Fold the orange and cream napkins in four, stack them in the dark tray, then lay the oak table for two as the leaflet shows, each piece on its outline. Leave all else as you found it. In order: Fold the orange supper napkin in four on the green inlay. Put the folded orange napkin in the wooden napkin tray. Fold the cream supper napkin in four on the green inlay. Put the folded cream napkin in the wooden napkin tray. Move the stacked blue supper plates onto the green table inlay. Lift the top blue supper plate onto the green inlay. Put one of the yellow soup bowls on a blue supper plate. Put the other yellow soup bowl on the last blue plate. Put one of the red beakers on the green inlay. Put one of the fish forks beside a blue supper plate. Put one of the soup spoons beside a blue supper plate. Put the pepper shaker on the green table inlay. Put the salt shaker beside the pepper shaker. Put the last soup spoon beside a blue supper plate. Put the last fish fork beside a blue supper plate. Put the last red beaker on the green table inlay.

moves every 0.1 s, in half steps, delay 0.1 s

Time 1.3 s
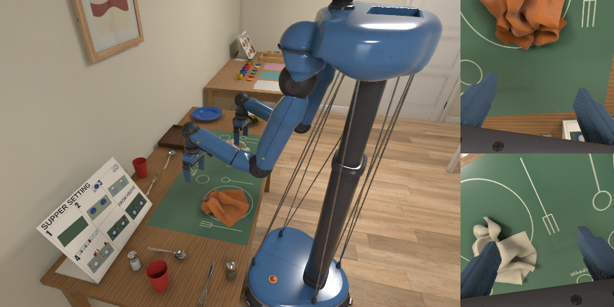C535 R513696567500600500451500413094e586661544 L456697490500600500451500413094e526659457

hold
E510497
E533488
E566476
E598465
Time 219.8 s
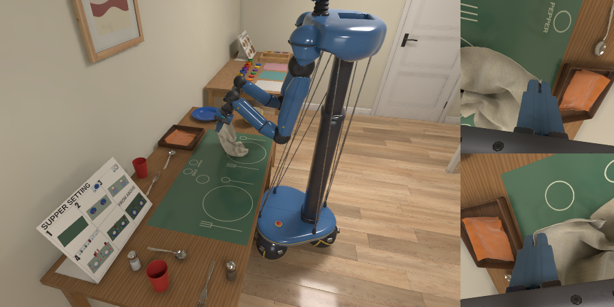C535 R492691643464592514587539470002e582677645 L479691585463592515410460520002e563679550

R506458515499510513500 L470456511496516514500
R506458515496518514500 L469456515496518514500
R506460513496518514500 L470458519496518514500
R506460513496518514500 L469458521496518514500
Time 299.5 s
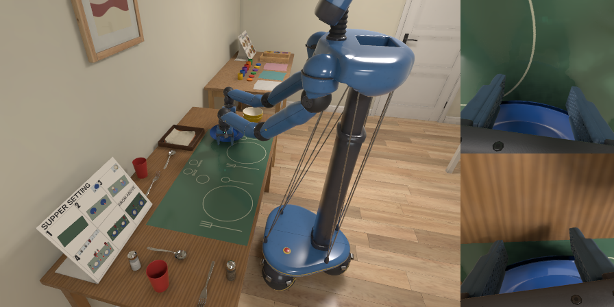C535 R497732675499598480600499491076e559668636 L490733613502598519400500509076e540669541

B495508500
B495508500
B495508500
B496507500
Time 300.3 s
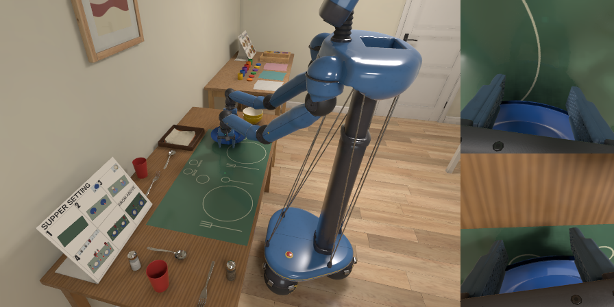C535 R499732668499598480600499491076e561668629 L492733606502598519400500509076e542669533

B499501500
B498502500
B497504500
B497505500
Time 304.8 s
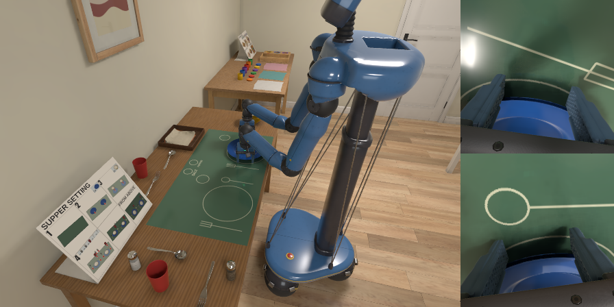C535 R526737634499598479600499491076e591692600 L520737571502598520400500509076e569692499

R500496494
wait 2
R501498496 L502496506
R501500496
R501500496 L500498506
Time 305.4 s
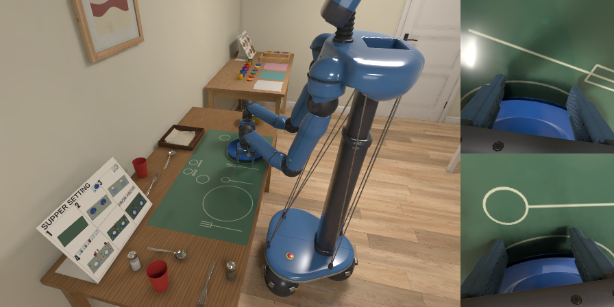C535 R526737633499598479600499491076e591692600 L520737571502598520400500509076e569692499

R500500494
R500502494 L499502504
hold
hold
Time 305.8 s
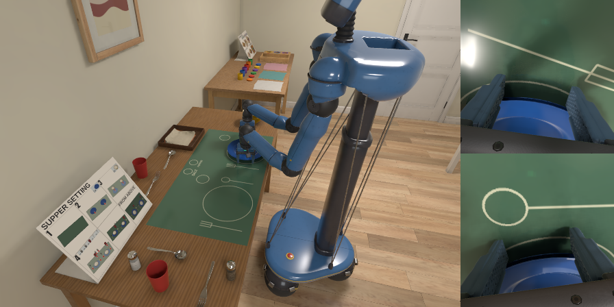C535 R526738633499598480600499491076e591692600 L520737571502598520400500509076e569692498

hold
R501498496502498499500 L501500502498500501500
R499496498506498500500 L499500498494500502500
R500492500512500499500 L500498492488500501500
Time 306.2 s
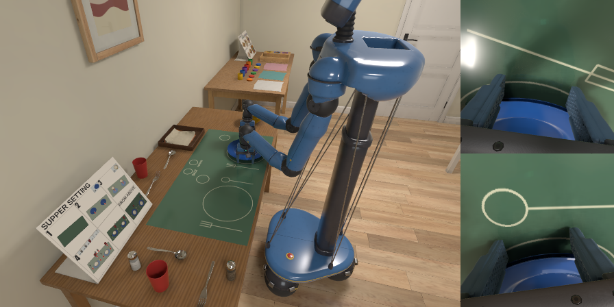C535 R526738633499598481600499491076e592692599 L520738571502598519400500509076e569692499

R501490504516500500500 L499498490484500500500
R501490504520500498500 L500496492480500502500
R501492502522500498500 L500492494478500502500
R500492500522500498500 L499492498478500502500
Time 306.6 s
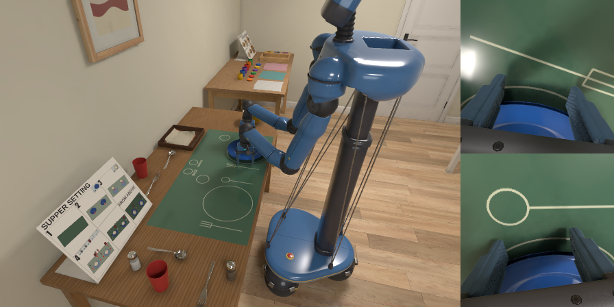C535 R526737634500600493600500491076e593693597 L520737570501600507400500510076e567691502

R500492500520500498500 L499492502480500503500
R499496498514500498500 L501494504484500502500
R501498498510500499500 L503496503490500501500
L501496502
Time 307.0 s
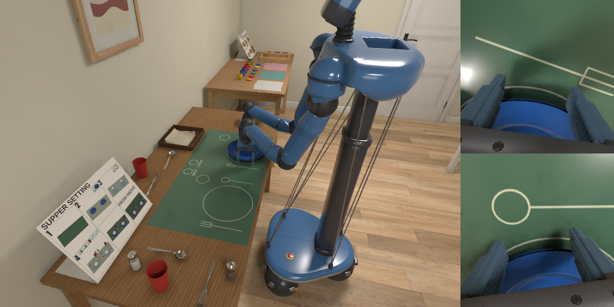C535 R526735634501600507600500491076e595693594 L520736570499600492400500510076e564689509

R499498498
hold
hold
R499498496 L501500502
R500498492 L502500506
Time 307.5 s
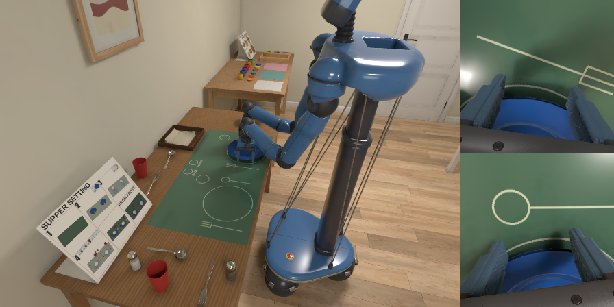C535 R526735634501600510600500491076e595693593 L520735570499600491400500510076e564689510

R499500488 L502500508
R500500485 L501498512500500500500
R500500485
hold
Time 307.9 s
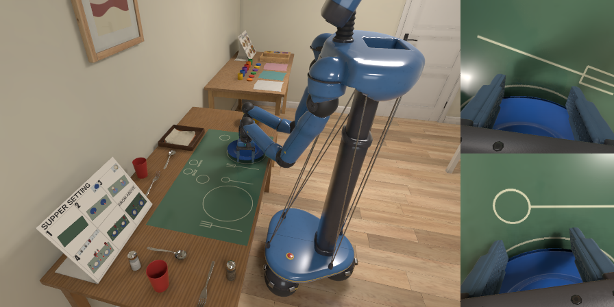C535 R526735634501599512600500491077e596693593 L520735570499599488400500510076e564688511

hold
hold
hold
L502500514
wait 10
R500498484 L502498514
L502496514
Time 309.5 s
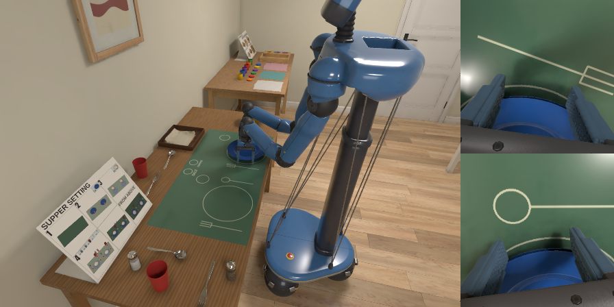C535 R526735633501599512600500491077e596694593 L520735570499599488400500510076e564688511

R500496485 L502492514
R500492485 L502490514
R500490485 L500486515
R500492485 L500486516
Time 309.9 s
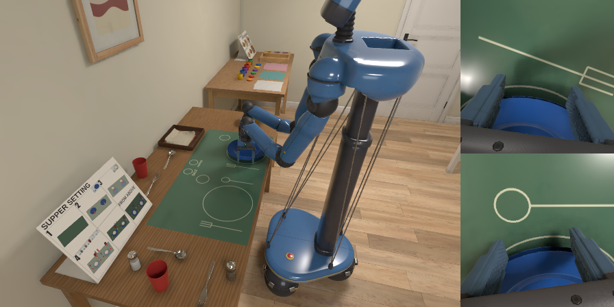C535 R526734633501599512600500491077e596694593 L520735570499599487400500509076e564688511

R499494488 L500486516
R499494488 L500486516
hold
hold
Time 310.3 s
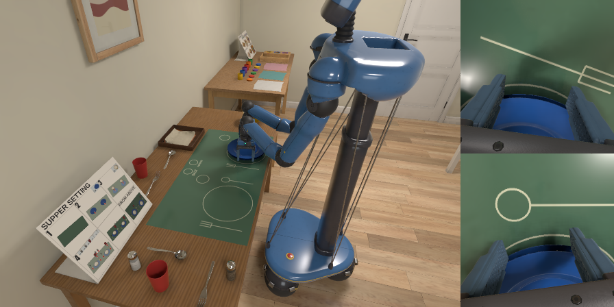C535 R526733633501599512600500491077e595693593 L520734570499599487400500509076e563688511

R500498485
hold
L500490516
R499490488e498490501 L500482516e499488502
R499474488e498474501 L500468516e499472502
R499462488e498462501 L500456516e499462502
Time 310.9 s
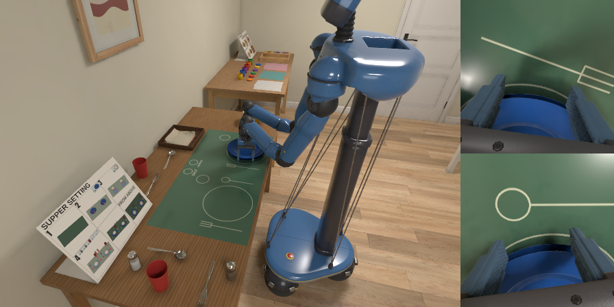C535 R526732633501599512600500491077e595693593 L520733570499599487400500510076e563687511

R500464485e500464500 L500458516e499462502
R500476485e500476500 L500470515e499474502
hold
L500492516
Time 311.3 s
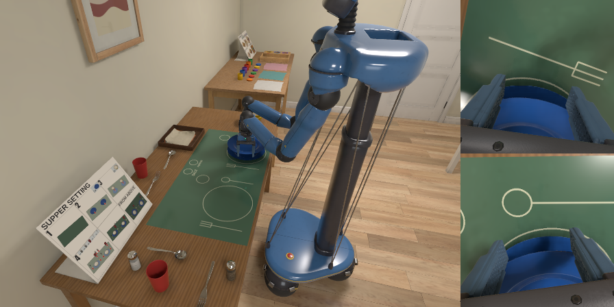C535 R526725633501599512600500491077e595685593 L520726570499599487400500510076e563680511

hold
hold
hold
R498498484 L499492513
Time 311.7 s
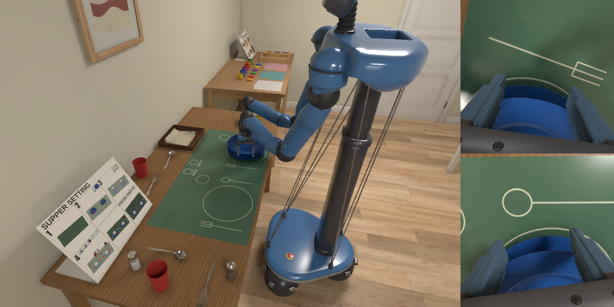C535 R526725633501599512600500491077e595686593 L520726570499599487400500510076e563680511

R495498481 L496492509
R491500476 L493494504
R487500470 L489494499
R486500466 L486494496
